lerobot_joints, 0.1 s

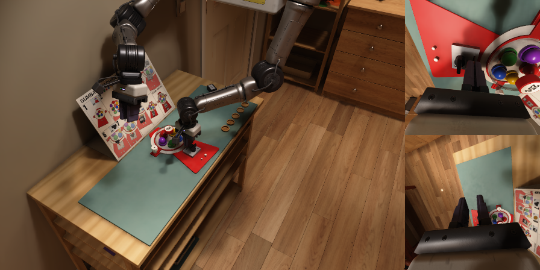R joints 58 15 -58 75 41 -81 52, 666 -69 377, 38 11 -92, -6 -99 -14, 20. L joints 19 -4 -50 62 12 -78 40, 405 -33 62, 0 0 -100, -10 -100 0, 2. Torso joints 698. Base. Camera 1185 494 999, -62 -37 -69, -51 86 0
{"right_j1.pos": 57.8, "right_j2.pos": 15.2, "right_j3.pos": -57.9, "right_j4.pos": 74.7, "right_j5.pos": 41.5, "right_j6.pos": -80.6, "right_j7.pos": 52.2, "right_grip.pos": 21, "left_j1.pos": 19.4, "left_j2.pos": -3.8, "left_j3.pos": -49.6, "left_j4.pos": 62.3, "left_j5.pos": 12.4, "left_j6.pos": -78.0, "left_j7.pos": 40.3, "left_grip.pos": 2, "t1.pos": 698.2, "forward.pos": 0.0, "left.pos": 0.0, "turn_left.pos": 0.0}

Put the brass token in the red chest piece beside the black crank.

{"right_j1.pos": 57.8, "right_j2.pos": 15.2, "right_j3.pos": -57.9, "right_j4.pos": 74.7, "right_j5.pos": 41.5, "right_j6.pos": -80.6, "right_j7.pos": 52.2, "right_grip.pos": 21, "left_j1.pos": 19.6, "left_j2.pos": -4.0, "left_j3.pos": -49.5, "left_j4.pos": 61.7, "left_j5.pos": 12.4, "left_j6.pos": -77.7, "left_j7.pos": 40.2, "left_grip.pos": 0, "t1.pos": 698.2, "forward.pos": 0.1, "left.pos": 0.0, "turn_left.pos": 0.0}
